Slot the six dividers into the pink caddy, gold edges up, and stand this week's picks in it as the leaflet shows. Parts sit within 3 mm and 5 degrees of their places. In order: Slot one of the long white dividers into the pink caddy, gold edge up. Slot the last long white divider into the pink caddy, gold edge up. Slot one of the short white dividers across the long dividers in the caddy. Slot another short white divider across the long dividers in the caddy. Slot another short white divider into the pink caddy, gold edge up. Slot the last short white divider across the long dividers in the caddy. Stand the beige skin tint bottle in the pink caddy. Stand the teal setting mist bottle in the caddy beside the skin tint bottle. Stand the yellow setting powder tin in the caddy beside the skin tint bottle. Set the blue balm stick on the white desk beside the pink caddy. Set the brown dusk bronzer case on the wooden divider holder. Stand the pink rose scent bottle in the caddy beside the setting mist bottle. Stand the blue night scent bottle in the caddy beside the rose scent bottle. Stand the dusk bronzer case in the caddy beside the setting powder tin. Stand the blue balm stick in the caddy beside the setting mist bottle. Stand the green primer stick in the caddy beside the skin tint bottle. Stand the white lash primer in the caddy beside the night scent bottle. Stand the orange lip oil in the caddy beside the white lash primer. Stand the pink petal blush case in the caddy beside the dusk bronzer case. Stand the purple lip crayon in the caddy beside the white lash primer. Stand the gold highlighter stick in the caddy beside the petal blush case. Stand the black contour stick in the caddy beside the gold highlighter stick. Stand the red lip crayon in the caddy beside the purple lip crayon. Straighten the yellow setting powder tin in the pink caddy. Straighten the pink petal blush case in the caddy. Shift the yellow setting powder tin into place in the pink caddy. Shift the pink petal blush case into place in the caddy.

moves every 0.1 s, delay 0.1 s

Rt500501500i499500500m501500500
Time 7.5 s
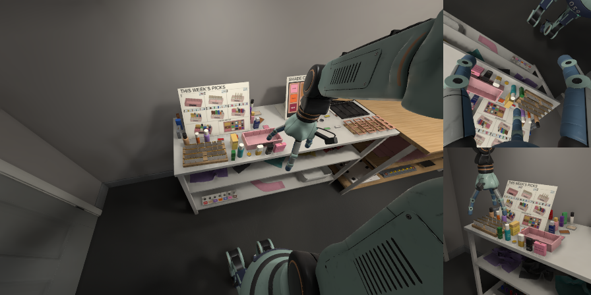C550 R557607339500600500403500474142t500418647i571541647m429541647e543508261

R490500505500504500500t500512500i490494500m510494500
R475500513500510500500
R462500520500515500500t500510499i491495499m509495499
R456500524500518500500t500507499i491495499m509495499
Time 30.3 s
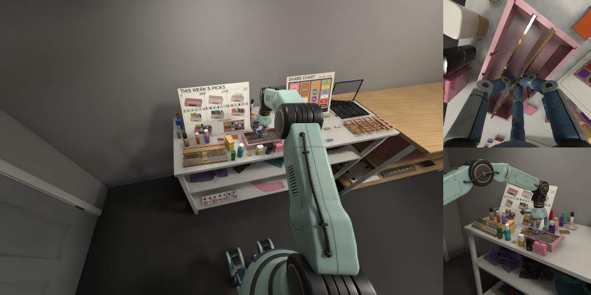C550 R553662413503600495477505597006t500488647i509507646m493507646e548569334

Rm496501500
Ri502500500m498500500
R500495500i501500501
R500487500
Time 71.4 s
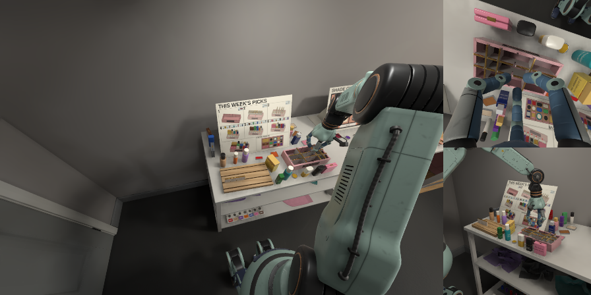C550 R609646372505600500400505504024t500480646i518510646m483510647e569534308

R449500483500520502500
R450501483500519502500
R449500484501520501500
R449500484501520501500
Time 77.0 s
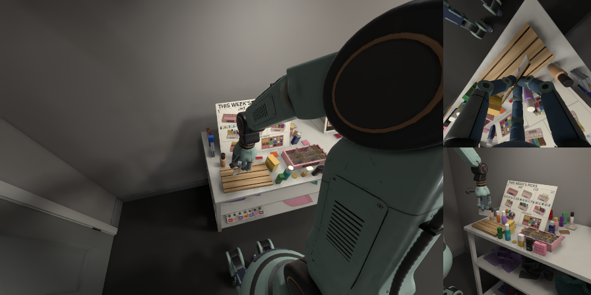C550 R518640342500600500458500591001t500490647i506504646m494505646e537515283

R550497517500480500500
R551500517500480499500
R551500517500480499500
R550501517500480499500
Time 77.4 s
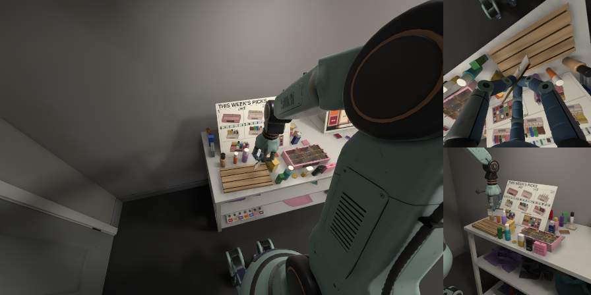C550 R542636350499600500430500571001t500490647i506504646m494505646e543515285

R551501517501480499500
R551501517501480499500
R552500517500480499500
R551500517500480499500
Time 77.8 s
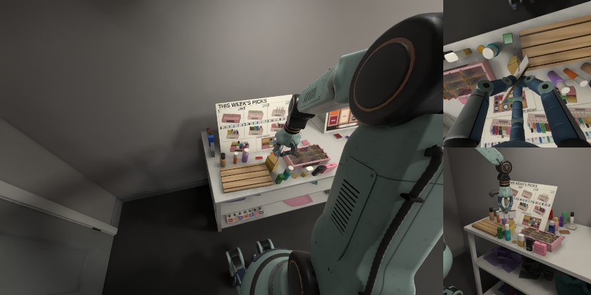C550 R562636357499600500414500551001t500490647i506504646m494505646e550519291

R550500517500480500500
R551500517500480500500
R550501517501480499500i492494494m510491493
R550503518501480499500
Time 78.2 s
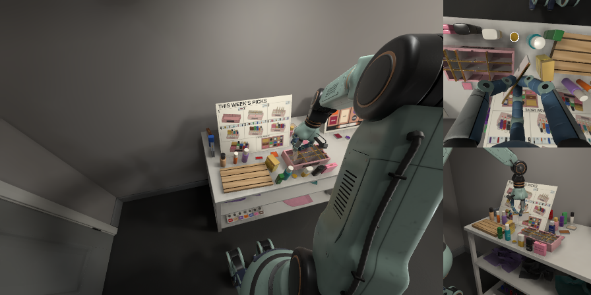C550 R587636365499600499402499519001t500490647i506504646m494505646e559524299

R548509517501480499500
R545517515500480499500
R534521511500483499500
R518522507501488500500
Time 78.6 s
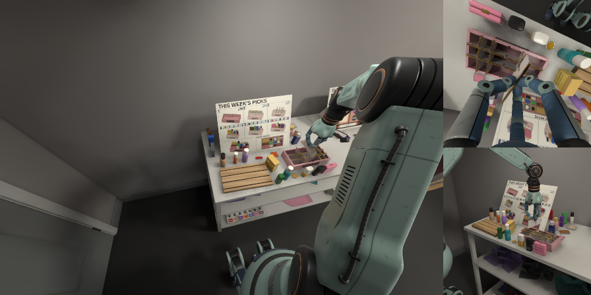C550 R608640373500600499401500489001t500490647i506504646m494504646e570534307

R507517503501493500500
R502509501501497499500
R500503500500499499500
hold
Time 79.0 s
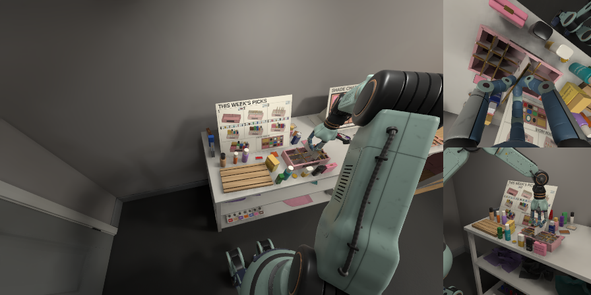C550 R613648374500600500403500477001t500490647i506504646m494504646e574539311

R500500500
hold
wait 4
R499504501499500498500
R499508502498500496500
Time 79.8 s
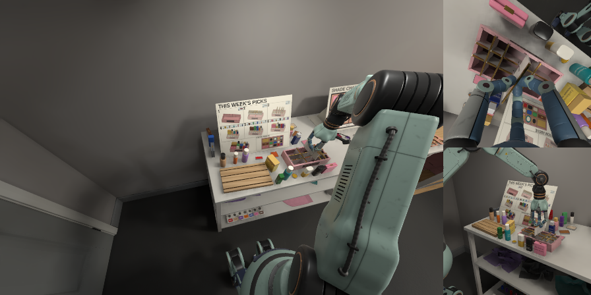C550 R613648374500600500403500477001t500490647i506504646m494504646e574539311

R499509502
R499507501
R500504500t501510495i493493495
R500502501
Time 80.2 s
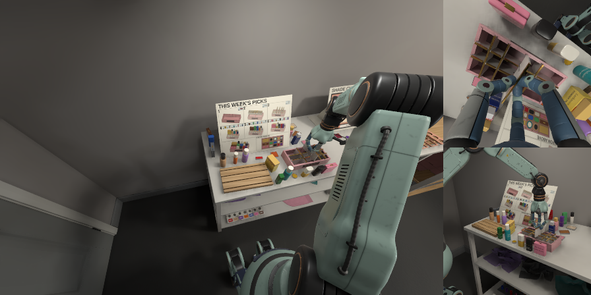C550 R613651375504600498403503477001t500490647i506504646m494504646e573541313

R499501502
R499501503
R500502501502500500500
R501503499504500500500t501510495i493494496m510491493
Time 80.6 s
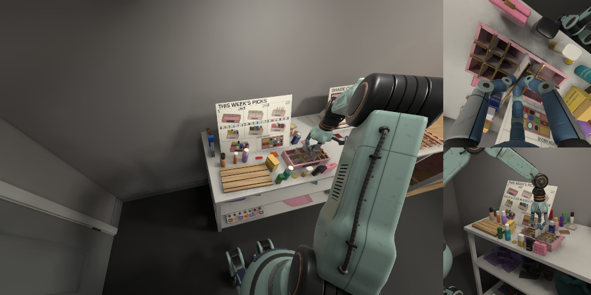C550 R613652376504600498403503476001t500490647i506504646m494504646e574541313

R501504498504500501500t501510495
R500506498504500501500t501510495
R500512498503500501500t501510495i492494495
R500516499t501510495
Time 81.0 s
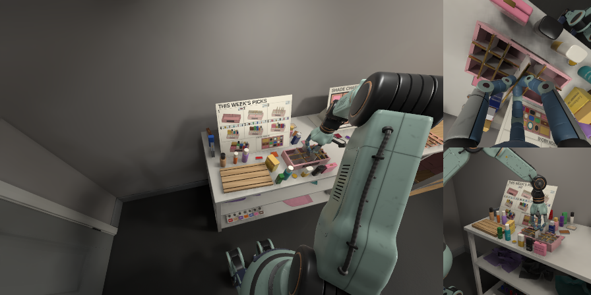C550 R613653375503600503403503477001t500490647i507504646m494504646e574540312

R501512499t501510495
R500504500t501510495
Rt501510495
Rt501510495
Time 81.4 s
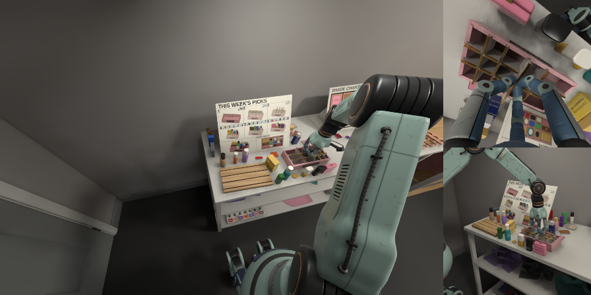C550 R613658375502600504403503477001t500490647i507504646m494504646e575542313

Rt501508497i494495497m507493495
Rt500503499i498498499m502497498
Rt500499500i501501500m499501500
Rt500497500i503502500m497502500
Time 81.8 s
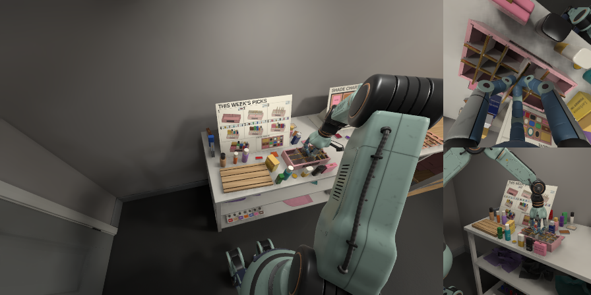C550 R613658375502600504403503477001t500489647i507504647m494504646e575542313

Rt500495500i505502500m496502500
Rt500495499i505502500m495502500
Rt500498499
Rm497501500
